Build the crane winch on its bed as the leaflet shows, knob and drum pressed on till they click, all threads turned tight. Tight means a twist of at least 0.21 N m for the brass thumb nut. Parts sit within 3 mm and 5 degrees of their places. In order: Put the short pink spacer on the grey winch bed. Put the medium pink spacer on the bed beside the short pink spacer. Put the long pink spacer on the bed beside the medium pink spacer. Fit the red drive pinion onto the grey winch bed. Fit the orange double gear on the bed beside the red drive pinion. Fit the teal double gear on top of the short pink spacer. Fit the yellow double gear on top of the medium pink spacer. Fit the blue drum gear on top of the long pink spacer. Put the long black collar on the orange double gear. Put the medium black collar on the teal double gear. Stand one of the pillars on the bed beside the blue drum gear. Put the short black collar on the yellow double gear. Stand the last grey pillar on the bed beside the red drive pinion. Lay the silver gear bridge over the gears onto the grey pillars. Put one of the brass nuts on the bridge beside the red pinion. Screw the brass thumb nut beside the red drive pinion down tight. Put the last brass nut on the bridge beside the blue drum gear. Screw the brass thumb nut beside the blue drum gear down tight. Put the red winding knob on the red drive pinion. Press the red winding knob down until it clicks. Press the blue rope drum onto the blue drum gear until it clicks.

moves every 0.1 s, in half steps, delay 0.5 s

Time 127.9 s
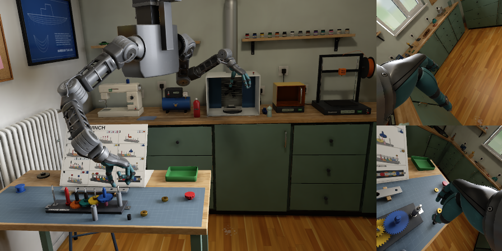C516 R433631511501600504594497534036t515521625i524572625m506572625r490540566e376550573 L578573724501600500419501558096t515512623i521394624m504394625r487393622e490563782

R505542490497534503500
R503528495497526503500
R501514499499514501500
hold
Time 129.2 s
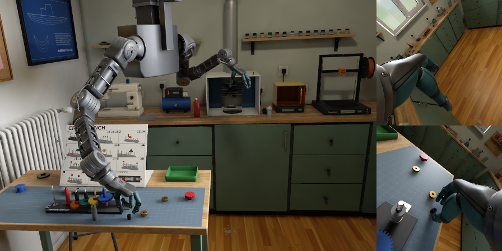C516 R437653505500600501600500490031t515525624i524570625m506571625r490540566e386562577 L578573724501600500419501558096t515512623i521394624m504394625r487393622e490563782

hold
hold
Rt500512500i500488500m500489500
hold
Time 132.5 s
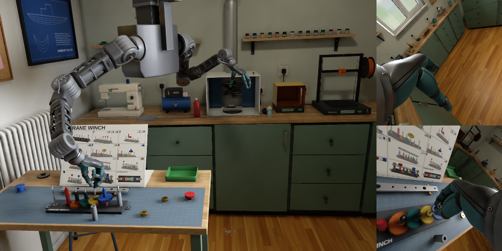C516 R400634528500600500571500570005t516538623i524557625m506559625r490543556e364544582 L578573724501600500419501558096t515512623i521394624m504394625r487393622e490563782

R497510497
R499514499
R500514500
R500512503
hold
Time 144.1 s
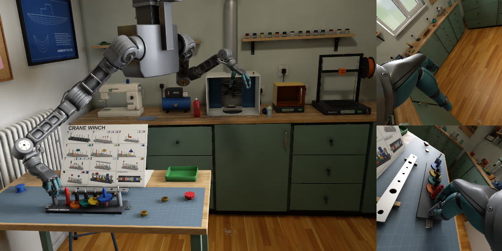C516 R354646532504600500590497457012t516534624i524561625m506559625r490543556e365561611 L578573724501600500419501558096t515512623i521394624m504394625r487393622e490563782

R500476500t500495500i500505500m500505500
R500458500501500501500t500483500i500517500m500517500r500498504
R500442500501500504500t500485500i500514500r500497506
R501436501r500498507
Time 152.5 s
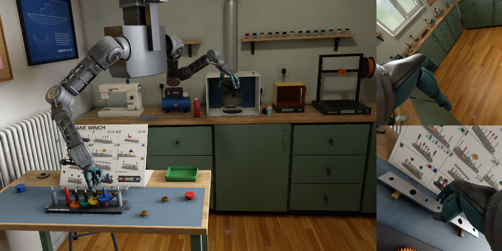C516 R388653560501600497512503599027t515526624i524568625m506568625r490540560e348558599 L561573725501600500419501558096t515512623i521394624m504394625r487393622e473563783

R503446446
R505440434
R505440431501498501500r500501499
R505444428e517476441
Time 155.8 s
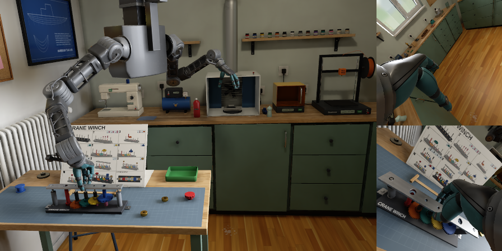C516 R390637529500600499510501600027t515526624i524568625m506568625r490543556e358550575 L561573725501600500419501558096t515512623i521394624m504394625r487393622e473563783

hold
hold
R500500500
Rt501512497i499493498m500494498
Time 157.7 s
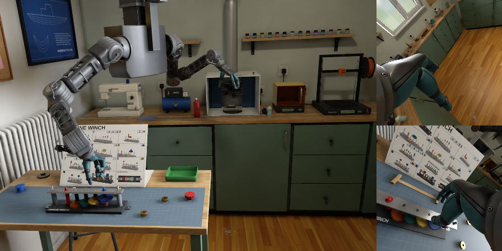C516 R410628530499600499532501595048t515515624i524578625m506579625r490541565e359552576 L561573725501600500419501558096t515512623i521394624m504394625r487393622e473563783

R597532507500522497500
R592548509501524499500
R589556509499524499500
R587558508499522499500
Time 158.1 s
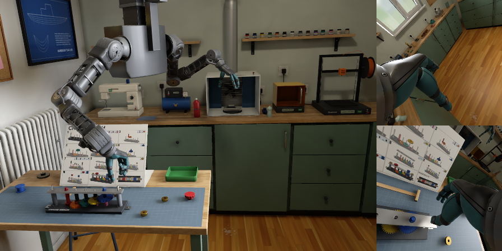C516 R429628532499600500545501589048t515515624i524578625m506579625r490541566e368559575 L561573725501600500419501558096t515512623i521394624m504394625r487393622e473563783

R583556506499522499500
R576550504499522499500
R563544505499522499500
R542534505500520500500
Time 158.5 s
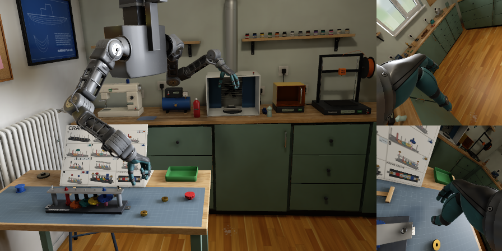C516 R452639534500600500562500579048t515515624i524578625m506579625r490541566e382567576 L561573725501600500419501558096t515512623i521394624m504394625r487393622e473563783

R524524503500514500500
R510512499497508500500
hold
R499500501
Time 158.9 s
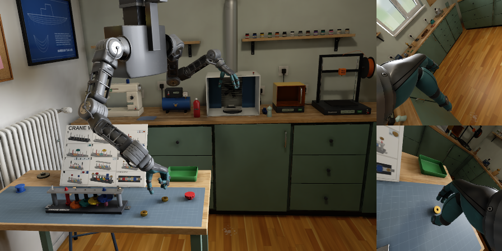C516 R468649536500600501574499568048t515515624i524578625m506579625r490541566e395572577 L561573725501600500419501558096t515512623i521394624m504394625r487393622e473563783

hold
R500502500
R499512499t500506500i500497500m500498500r500500499
R499524499t500503500m500497500r500499500
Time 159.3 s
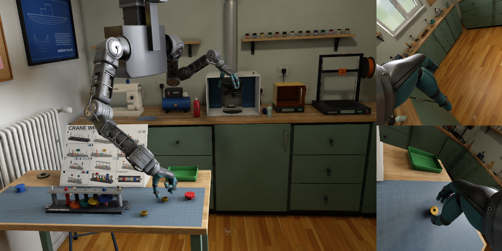C516 R470651536500600500577500564048t515515624i524578625m506579625r490541566e397573579 L561573725501600500419501558096t515512623i521394624m504394625r487393622e473563783

R500528500t500506500i500497500r500500499
R500522500t500499500i500499500m500500501r500500501
R500512500m500499500
hold
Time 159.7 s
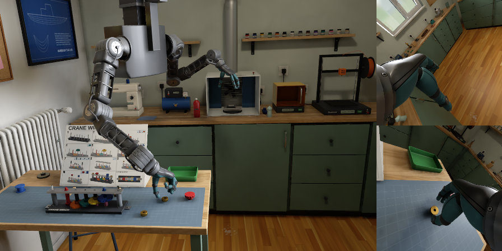C516 R470653536500600500577500564044t515518624i524577625m506578625r490541566e398573579 L561573725501600500419501558096t515512623i521394624m504394625r487393622e473563783

hold
hold
Rt500511500i500488500m500489500r500500499
Rm500488500
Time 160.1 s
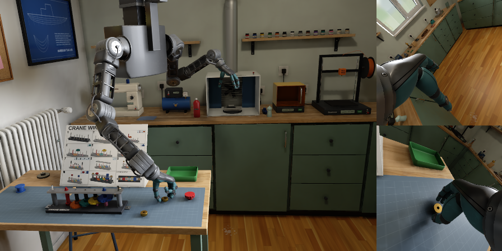C516 R470657536500600500577500564042t515518624i524575625m506575625r490540567e400573579 L561573725501600500419501558096t515512623i521394624m504394625r487393622e473563783

Rt500511500i500494500m500493500
Rt500503500i500497500m500496500
Rt500502499i500497499m500498499
Rt501510497i499492498m500493498r500500498
Rt502519494i498489497m499490496r500500497
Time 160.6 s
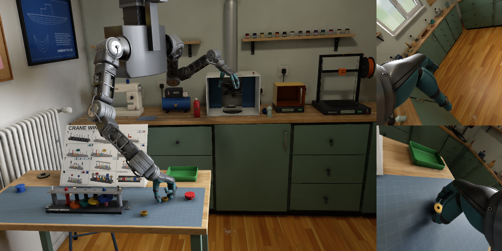C516 R470657536500600500577500564024t515527624i524565626m506566625r490540566e400573579 L561573725501600500419501558096t515512623i521394624m504394625r487393622e473563783

Rt502521493i498490497r500500497
R500494500t502522493i498489497m499490496r500500497
R500486500r500500497
R500474500i499488496m500489496r500500497
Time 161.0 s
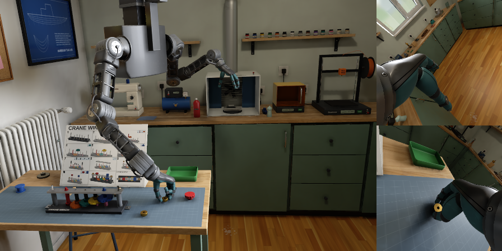C516 R470657536500600500577500564021t515528624i524563625m506564625r490540565e400573579 L561573725501600500419501558096t515512623i521394624m504394625r487393622e473563783

R500464500t501520494r500501497
R500452500
R501436499t501518494i498490497m500491496r500501498
R501424499t502516495i498492498m500492497r500501498
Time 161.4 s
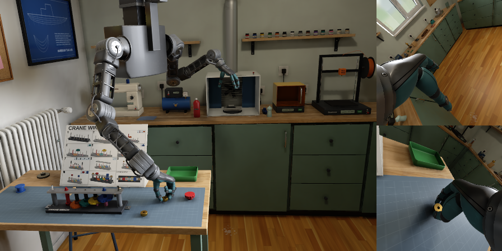C516 R470656536500600500577500564019t515529624i523563626m505564625r490540561e399573579 L561573725501600500419501558096t515512623i521394624m504394625r487393622e473563783

R499416499t502515496m500493497
R500420500t502514496r500501499
R500430500t501514496i499493497m500494497
R500448500t501513497i499493498
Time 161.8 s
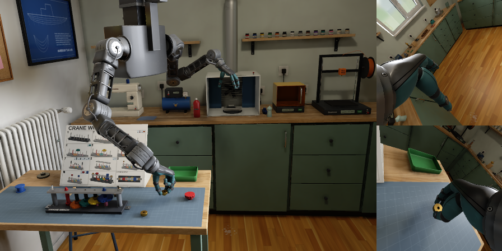C516 R470645536500600499577500564019t515528624i524562625m506563625r490541558e394572578 L561573725501600500419501558096t515512623i521394624m504394625r487393622e473563783

R500464500m500494498
R500478500t501517495i498491497m500492497
hold
Rt502516495i498492497
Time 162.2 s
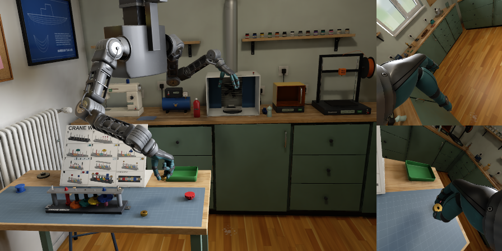C516 R470627535500600499577500564020t515528624i524563625m506563625r490543556e388569576 L561573725501600500419501558096t515512623i521394624m504394625r487393622e473563783

Rm500493497
hold
Rt502518495i499491498m500492497 B497498500
Rt502519494i499490497m499491496 B489494500
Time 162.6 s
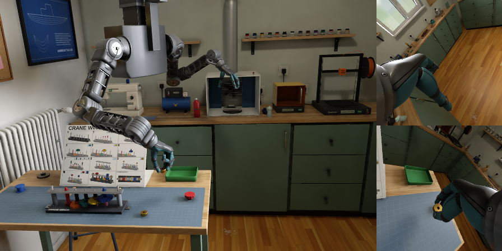C516 R469623536500600500577500564020t515528624i524562625m506563625r490543556e387568576 L561573725501600500419501558096t515512623i521394624m504394625r487393622e473563783

B477487500
B465479500
R494500500t502518495m500492497 B455474500
B449471500
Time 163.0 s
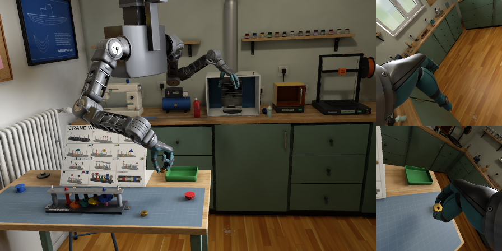C516 R469623536500600500577500564020t515528624i524563625m506564625r490543556e386568576 L560573725501600500419501558096t515512623i521394624m504394625r487393622e472563783

B447469500
Rt501517495i498491497 B448470500
Rt501516495m500493497 B452473500
Rt501515496i498492498 B460477500
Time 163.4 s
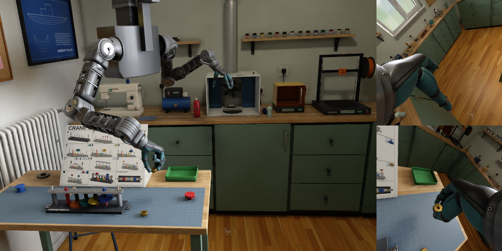C516 R451623537500600500577500564020t515528624i524562625m506563625r490543556e371568577 L542573727501600500419501558096t515512623i521394624m504394625r487393622e457563785

Rt502515496 B469482500
B481489500
B493495500
Rt501514496m500494498
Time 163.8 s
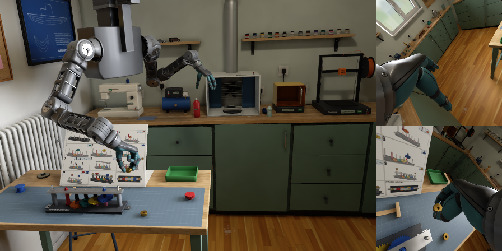C516 R425624541500600500577500564020t515528624i524562625m506563625r490543556e345568580 L516573730501600500419501558096t515512623i521394624m504394625r487393622e431563788

hold
Ri499492497
hold
hold
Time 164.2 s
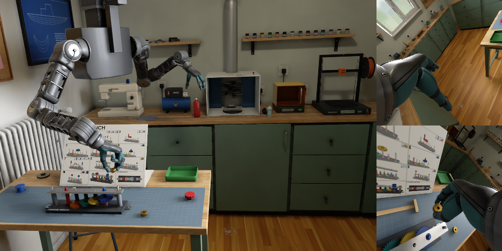C516 R417624541500600500577500564020t515528624i523563626m506563625r490543556e334568581 L508573731501600500419501558096t515512623i521394624m504394625r487393622e420563789

hold
R500496500500498500500t502516495i499491497m500492497
R497482500500490500500
R492468500500480500500t502517495
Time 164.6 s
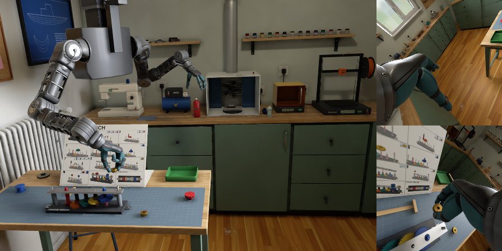C516 R418623541500600500577500564020t515528624i524563625m506564625r490543556e335568581 L509573730501600500419501558096t515512623i521394624m504394625r487393622e421563789

R466470495500472500500i498491497
R438482491500466500500
R418496490501464501500
R413508490501464501500
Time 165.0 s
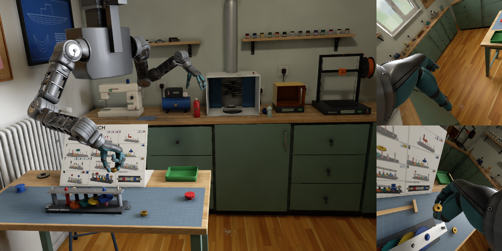C516 R417621541500600500574500568020t515528624i524562625m506564625r490543556e335568580 L509573730501600500419501558096t515512623i521394624m504394625r487393622e421563789

R411514488501464501500
R410516487500464500500
R410514487500464500500
R411514488501464501500
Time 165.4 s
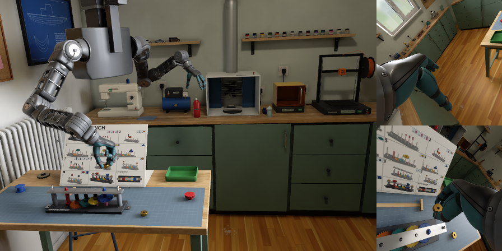C516 R406618539500600499557500582020t515528624i524562625m506564625r490543556e330563577 L509573730501600500419501558096t515512623i521394624m504394625r487393622e421563789

R411514488501462501500
R411516488501462501500e468462488
R410514489500464500500e465454485
R411514488500464500500e469458490
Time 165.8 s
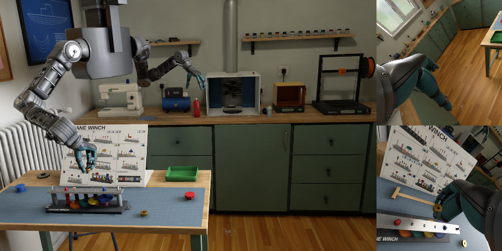C516 R387621537501600499534500594020t515528624i524562625m506564625r490543556e322558575 L509573730501600500419501558096t515512623i521394624m504394625r487393622e421563789

R424518490501464501500
R440520492500464503500
R465522494499468501500
R486522496500476500500
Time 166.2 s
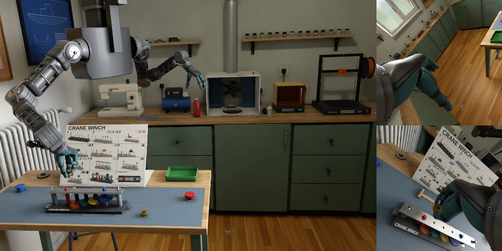C516 R368624534501600500507500600020t515528624i524562625m506564625r490543556e316550573 L509573730501600500419501558096t515512623i521394624m504394625r487393622e421563789

R499514501500486500500
hold
hold
hold
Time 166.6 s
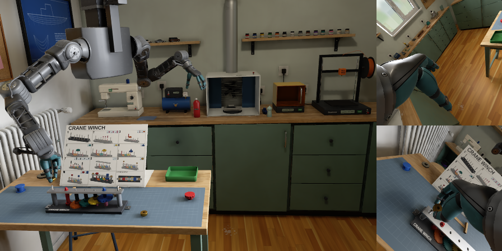C516 R354629532500600500481500598020t515528624i524562625m506564625r490543556e313546572 L509573730501600500419501558096t515512623i521394624m504394625r487393622e421562789

R501502499
R503506497
R504510499t503518495
R503512500
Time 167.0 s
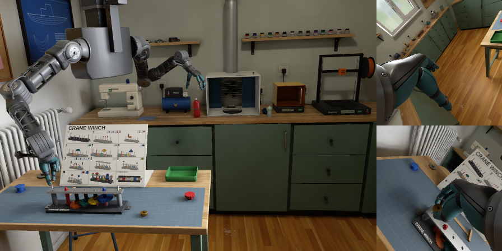C516 R354630532500600500475500597020t515528624i524562625m506564625r490543556e314547572 L509573730501600500419501558096t515512623i521394624m504394625r487393622e421562789

R499512501
R497510500
R500506500
hold
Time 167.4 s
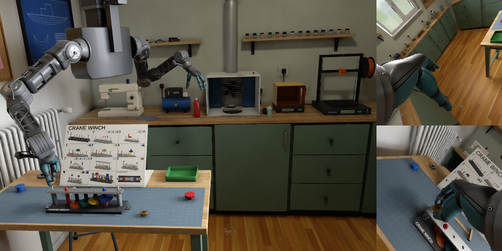C516 R355632532500600500475500597020t515528624i524563625m506564625r490543556e315548572 L509573730501600500419501558096t515512623i521394624m504394625r487393622e421562789

hold
hold
R500508500t502517495
R500514500
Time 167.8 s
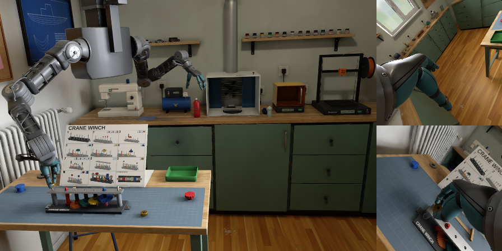C516 R355634532500600500475500597020t516528624i524563625m506564625r490543556e316549572 L509573730501600500419501558096t515512623i521394624m504394625r487393622e421562789

R500512500
hold
hold
R499500499500508500500
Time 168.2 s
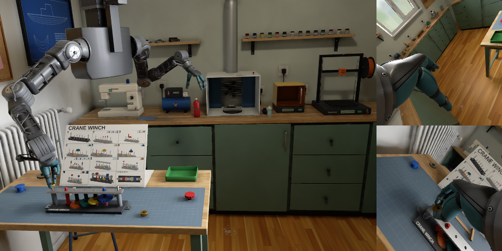C516 R355634532500600500475500597020t516528624i524563625m506564625r490543556e316549572 L509573730501600500419501558096t515512623i521394624m504394625r487393622e421562789

R499500499500516500500
R499500499500526500500
R500500500500538500500
R500500500500566500500
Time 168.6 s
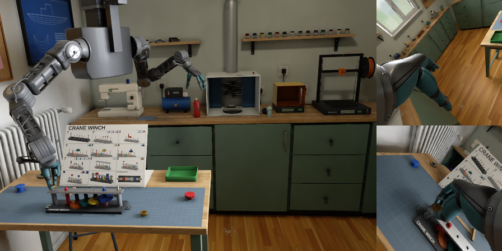C516 R355636532500600500475500597020t516528624i524563625m506564625r490543556e317550572 L509573730501600500419501558096t515512623i521394624m504394625r487393622e421562789

R500502500499592501500
R500502500499602499500
R499502501499604499500
R499502501499606499500
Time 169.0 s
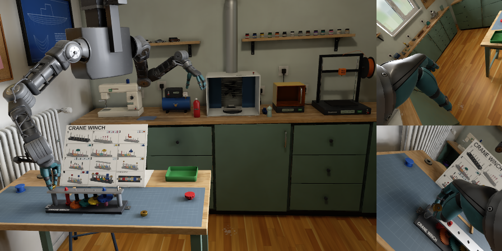C516 R355636532500600500494500600020t515529624i524563625m506564625r490543556e316551573 L509573730501600500419501558096t515512623i521394624m504394625r487393622e421562789

R499502501500606500500
R499502501500606500500
R499502501499606499500
R500502503497606500500
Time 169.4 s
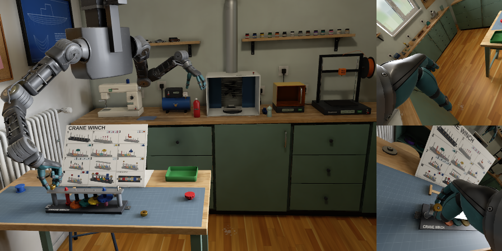C516 R355636532500600500568500573020t515529624i524563625m506564625r490543556e307553583 L509573730501600500419501558096t515512623i521394624m504394625r487393622e421562789

R500502503497604500500
R500502503499598499500
R500502503499594499500
R500502503499592501500e531546588
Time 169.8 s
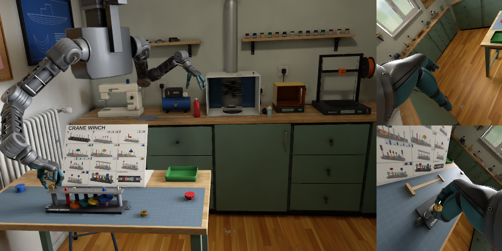C516 R355636532500600500600500503020t515529624i524563625m506564625r490543556e297557602 L509573730501600500419501558096t515512623i521394624m504394625r487393622e421562789

R500502503499592501500
R501502504499576501500
R500500503499540501500
hold
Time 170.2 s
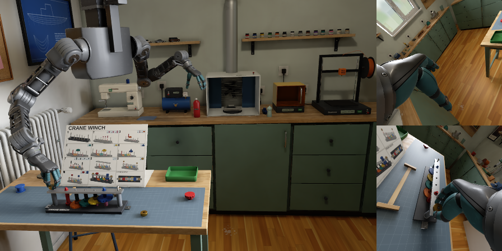C516 R354636532500600500577500436020t515529624i524563625m506564625r490543556e295561620 L509573730501600500419501558096t515512623i521394624m504394625r487393622e421562789

hold
hold
R500502503500496500500t502509498i499494499m500495498
R500502500500486500500t500501500i500499500m500499500
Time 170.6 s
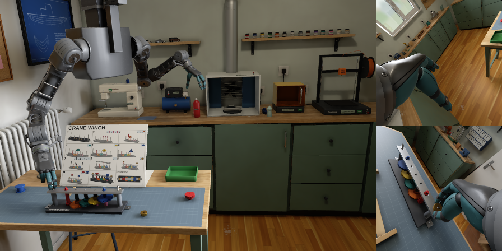C516 R355636532500600500543500410020t515529624i524563625m506565625r490543556e307572635 L509573730501600500419501558096t515512623i521394624m504394625r487393622e421563789

R500502500501456501500t500498500i500502500m500502500
R499502501501426501500t499496500i500504500m500504500e421430418
R499502501501410501500t499495500i500507500m500506500r500499502
R501502501500406500500i499505499m500505500r500499505e464442406
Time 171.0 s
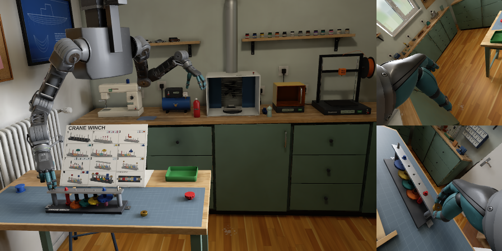C516 R354636532501600500543500410020t516529624i524564626m506565625r490543556e307572635 L509573730501600500419501558096t515512623i521394624m504394625r487393622e421563789

R501500499500404500500t500498500m500502500r500499505
R504498499501398499500r500499506
R501498499501390499500i500499500r500499505
R501498499501386499500
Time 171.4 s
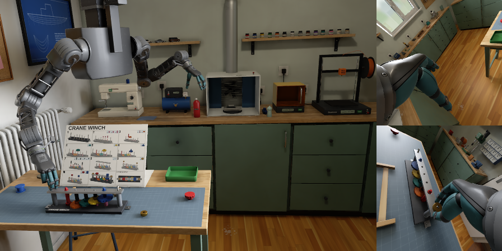C516 R354636532499600500579501439029t515525624i525569626m506569626r490542557e293560620 L509573730501600500419501558096t515512623i521394624m504394625r487393622e421563789

R501498499503386500500
R501498499501388501500
R501498499501388501500
R500500500501386501500
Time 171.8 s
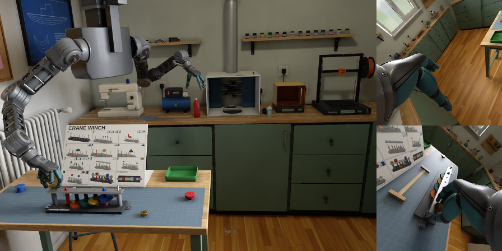C516 R354636532500600499598500519033t515523624i524571625m506571626r490541565e295554601 L509573730501600500419501558096t515512623i521394624m504394625r487393622e421562789

R501500499501386501500r500500501
R500498500501386501500
R500498500500398503500
R500498500500438503500
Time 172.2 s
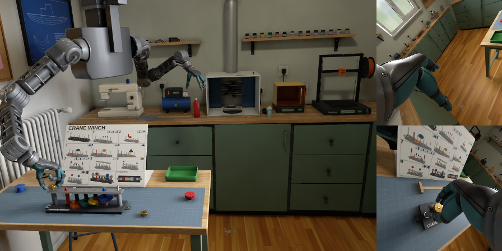C516 R355636532501600500561500579033t515523624i524570625m506571626r490541565e306551582 L509573730501600500419501558096t515512623i521394624m504394625r487393622e421562789

R500500500
hold
R500502500500500500500
hold
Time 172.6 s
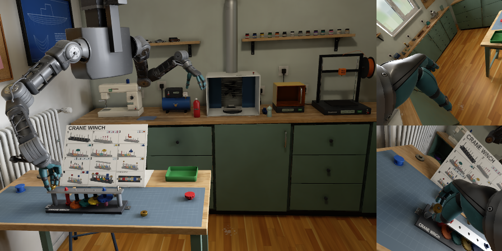C516 R355636532501600500479500598033t515523624i524570625m506571626r490541566e316549572 L509573730501600500419501558096t515512623i521394624m504394625r487393622e421562789

hold
R503500500500502500500t500504500i500496500m500494499
R503500500500504500500
R500500500500504500500t500504500i500496500m500495500
R500500500500512500500t500504500i500496500m500496500
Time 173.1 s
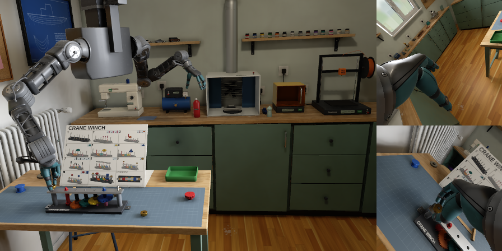C516 R355636532500600500475500597033t515523624i524570625m506571626r490541566e317549571 L509573730501600500419501558096t515512623i521394624m504394625r487393622e421562789

R500500500500550500500t500499500m500501500
R500500500500590500500t501511497i499496499m500495498r500500498
R497500500500608500500t502524492i498490497m499489495r500500497
R499500501499610499500t504533486i498485494m499484493r500500497
R501500501499612499500t504531487r500500497
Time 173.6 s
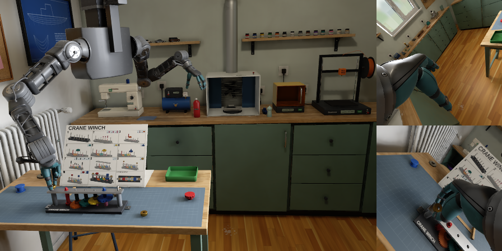C516 R355636532500600500478500597024t515526624i524566625m506566625r490541566e317549572 L509573730501600500419501558096t515512623i521394624m504394625r487393622e421562789

R501500501499612499500t505532487i498484495m499484494r500500497
R501500501499612499500t505531487i497485495r500500497
R501500501499612499500t504529488i497487495m500485494r500500497e447512596
R501500501499612499500t504526490i497489496m501488495r500501497
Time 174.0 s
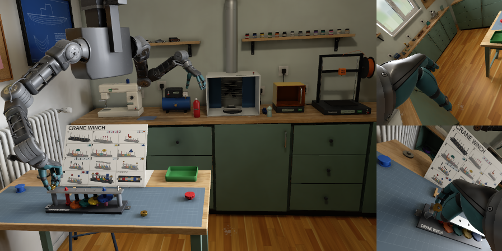C516 R355636532500600500541500591020t514530624i523564625m506564625r490541564e308551579 L509573730501600500419501558096t515512623i521394624m504394625r487393622e421563789

R501500501499610499500t503522493i498490497m500489496r500501497
R501500501497602500500t502520493i499491497m500490496e490530600
R501500501497594500500t502519494m500491496r500501498e508540595
R501500501497590500500t502517495i499491497e526550592
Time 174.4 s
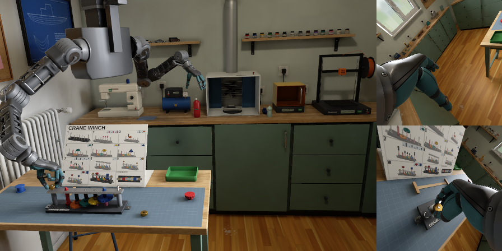C516 R354636532500600500598500521019t515530624i524563625m505563625r490541560e296554597 L509573730501600500419501558096t515512623i521394624m504394625r487393622e421563789

R501500501499588499500t502516495i498492498r500501499
R501498501500584500500t502517495i498491498
R501498501499554501500t502519494i498490497m499490496
R501500499499520501500m499489496
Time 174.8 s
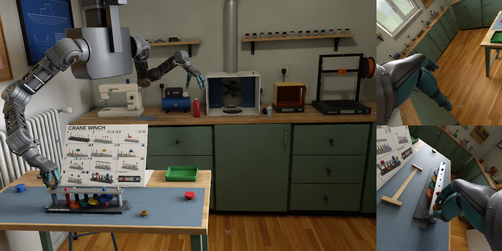C516 R354636532500600500585500447019t515530624i524564625m506564625r490542557e293559617 L509573730501600500419501558096t515512623i521394624m504394625r487393622e421563789

hold
R500498500t502518494
Rt501514496i498493498m500493497
R500500500500496500500t500505499i499498499m500497499
